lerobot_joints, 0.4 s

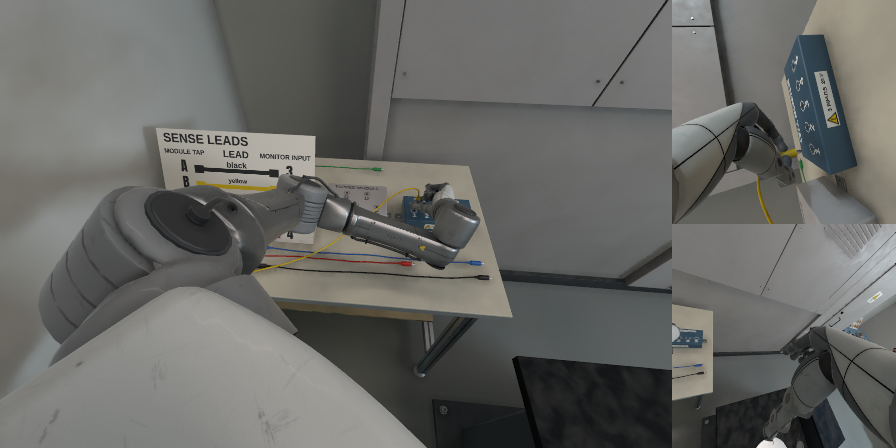R joints 94 62 -45 107 -100 103 -117, 544 -144 558, 0 0 -100, 100 0 0, 104, tips 9 -10 133, 25 112 135, 7 113 135, -11 113 131. L joints 41 35 -67 85 -9 -92 40, 689 318 91, 5 84 -55, -100 6 0, 0, tips 18 -39 122, 19 -61 123, 7 -48 67, -11 -47 60. Torso joints 863. Base. Head 46 51. Camera 110 55 706, 44 46 -77, 72 -70 0
{"right_j1.pos": 93.6, "right_j2.pos": 61.8, "right_j3.pos": -45.1, "right_j4.pos": 107.5, "right_j5.pos": -99.9, "right_j6.pos": 103.3, "right_j7.pos": -117.4, "right_grip.pos": 100, "right_thumb_x.pos": 8.8, "right_thumb_y.pos": -9.9, "right_thumb_z.pos": 133.1, "right_index_x.pos": 24.9, "right_index_y.pos": 112.2, "right_index_z.pos": 134.9, "right_middle_x.pos": 6.5, "right_middle_y.pos": 112.7, "right_middle_z.pos": 135.3, "right_ring_x.pos": -11.4, "right_ring_y.pos": 113.1, "right_ring_z.pos": 131.3, "left_j1.pos": 40.5, "left_j2.pos": 35.0, "left_j3.pos": -66.5, "left_j4.pos": 84.7, "left_j5.pos": -9.5, "left_j6.pos": -92.1, "left_j7.pos": 40.1, "left_grip.pos": 0, "left_thumb_x.pos": 17.8, "left_thumb_y.pos": -39.0, "left_thumb_z.pos": 121.9, "left_index_x.pos": 19.0, "left_index_y.pos": -60.7, "left_index_z.pos": 123.3, "left_middle_x.pos": 7.0, "left_middle_y.pos": -48.5, "left_middle_z.pos": 67.3, "left_ring_x.pos": -10.9, "left_ring_y.pos": -47.3, "left_ring_z.pos": 59.8, "t1.pos": 863.1, "forward.pos": 0.0, "left.pos": 0.0, "turn_left.pos": 0.0, "pan.pos": 45.8, "tilt.pos": 50.6}

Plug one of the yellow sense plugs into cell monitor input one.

{"right_j1.pos": 93.6, "right_j2.pos": 61.8, "right_j3.pos": -45.1, "right_j4.pos": 107.5, "right_j5.pos": -99.9, "right_j6.pos": 103.3, "right_j7.pos": -117.3, "right_grip.pos": 100, "right_thumb_x.pos": 8.8, "right_thumb_y.pos": -9.9, "right_thumb_z.pos": 133.1, "right_index_x.pos": 24.9, "right_index_y.pos": 112.2, "right_index_z.pos": 134.9, "right_middle_x.pos": 6.5, "right_middle_y.pos": 112.7, "right_middle_z.pos": 135.4, "right_ring_x.pos": -11.4, "right_ring_y.pos": 113.0, "right_ring_z.pos": 131.4, "left_j1.pos": 40.4, "left_j2.pos": 34.5, "left_j3.pos": -69.1, "left_j4.pos": 82.2, "left_j5.pos": -11.5, "left_j6.pos": -91.4, "left_j7.pos": 43.0, "left_grip.pos": 0, "left_thumb_x.pos": 18.8, "left_thumb_y.pos": -51.1, "left_thumb_z.pos": 116.9, "left_index_x.pos": 21.2, "left_index_y.pos": -51.0, "left_index_z.pos": 117.9, "left_middle_x.pos": 6.9, "left_middle_y.pos": -48.5, "left_middle_z.pos": 67.4, "left_ring_x.pos": -10.9, "left_ring_y.pos": -47.2, "left_ring_z.pos": 59.9, "t1.pos": 863.3, "forward.pos": -0.1, "left.pos": 0.0, "turn_left.pos": 0.0, "pan.pos": 45.7, "tilt.pos": 50.6}
